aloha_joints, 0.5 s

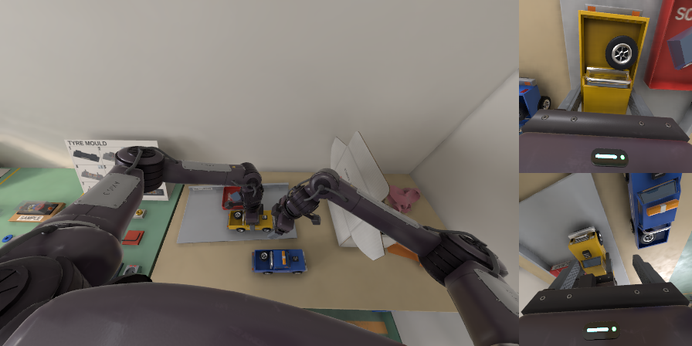R joints 53 27 -72 98 -72 -23 57, 412 26 144, 0 37 -93, -100 0 0, 93. L joints 70 28 -106 84 -64 -15 69, 448 119 48, 0 0 -100, 97 22 0, 71. Torso joints 855. Base. Camera 132 17 762, 63 14 -77, 22 -98 0
[1.228, 0.482, -1.842, 1.472, -1.113, -0.261, 1.198, 0.65, 0.917, 0.463, -1.257, 1.702, -1.261, -0.393, 0.991, 0.85, 0.855, 0.000, 0.000, 0.000]

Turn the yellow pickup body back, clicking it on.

[1.228, 0.468, -1.870, 1.444, -1.084, -0.246, 1.189, 0.56, 0.917, 0.460, -1.258, 1.694, -1.260, -0.391, 0.986, 0.85, 0.856, 0.000, 0.000, 0.000]
